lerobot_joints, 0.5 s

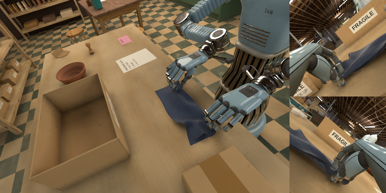R joints 68 24 -67 108 -3 -91 82, 588 86 24, 34 2 -94, 94 6 34, 13, tips 16 72 128, 25 104 128, 7 99 128, -11 99 122, -28 100 106. L joints 13 57 -6 124 15 -56 48, 577 299 24, 34 2 -94, -94 -6 -34, 10, tips 16 -72 128, 25 -99 127, 6 -98 127, -11 -99 122, -28 -101 106. Torso joints 340. Camera 828 496 481, -14 -68 -72, -91 38 -18
{"right_j1.pos": 67.8, "right_j2.pos": 24.1, "right_j3.pos": -66.8, "right_j4.pos": 107.9, "right_j5.pos": -2.6, "right_j6.pos": -91.1, "right_j7.pos": 81.9, "right_grip.pos": 12, "right_thumb_x.pos": 16.1, "right_thumb_y.pos": 72.4, "right_thumb_z.pos": 127.6, "right_index_x.pos": 25.0, "right_index_y.pos": 104.2, "right_index_z.pos": 128.1, "right_middle_x.pos": 6.7, "right_middle_y.pos": 98.9, "right_middle_z.pos": 127.8, "right_ring_x.pos": -11.0, "right_ring_y.pos": 98.8, "right_ring_z.pos": 122.3, "right_little_x.pos": -27.8, "right_little_y.pos": 100.4, "right_little_z.pos": 106.2, "left_j1.pos": 13.0, "left_j2.pos": 56.6, "left_j3.pos": -6.5, "left_j4.pos": 123.8, "left_j5.pos": 14.6, "left_j6.pos": -55.6, "left_j7.pos": 48.1, "left_grip.pos": 9, "left_thumb_x.pos": 16.2, "left_thumb_y.pos": -72.2, "left_thumb_z.pos": 127.8, "left_index_x.pos": 25.4, "left_index_y.pos": -98.7, "left_index_z.pos": 127.4, "left_middle_x.pos": 6.2, "left_middle_y.pos": -97.8, "left_middle_z.pos": 127.4, "left_ring_x.pos": -11.1, "left_ring_y.pos": -98.9, "left_ring_z.pos": 122.3, "left_little_x.pos": -27.7, "left_little_y.pos": -101.0, "left_little_z.pos": 105.9, "t1.pos": 339.9}

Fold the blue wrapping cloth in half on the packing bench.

{"right_j1.pos": 67.7, "right_j2.pos": 24.0, "right_j3.pos": -67.0, "right_j4.pos": 107.5, "right_j5.pos": -2.7, "right_j6.pos": -90.8, "right_j7.pos": 82.0, "right_grip.pos": 7, "right_thumb_x.pos": 16.1, "right_thumb_y.pos": 74.7, "right_thumb_z.pos": 126.7, "right_index_x.pos": 24.5, "right_index_y.pos": 103.3, "right_index_z.pos": 127.8, "right_middle_x.pos": 6.8, "right_middle_y.pos": 93.4, "right_middle_z.pos": 127.5, "right_ring_x.pos": -11.0, "right_ring_y.pos": 92.9, "right_ring_z.pos": 122.3, "right_little_x.pos": -27.9, "right_little_y.pos": 96.5, "right_little_z.pos": 106.2, "left_j1.pos": 12.9, "left_j2.pos": 56.5, "left_j3.pos": -6.6, "left_j4.pos": 123.6, "left_j5.pos": 14.6, "left_j6.pos": -55.5, "left_j7.pos": 48.0, "left_grip.pos": 4, "left_thumb_x.pos": 15.9, "left_thumb_y.pos": -71.8, "left_thumb_z.pos": 127.4, "left_index_x.pos": 24.2, "left_index_y.pos": -93.2, "left_index_z.pos": 127.0, "left_middle_x.pos": 6.2, "left_middle_y.pos": -93.1, "left_middle_z.pos": 126.4, "left_ring_x.pos": -11.1, "left_ring_y.pos": -90.6, "left_ring_z.pos": 122.3, "left_little_x.pos": -27.8, "left_little_y.pos": -92.8, "left_little_z.pos": 106.0, "t1.pos": 339.4}
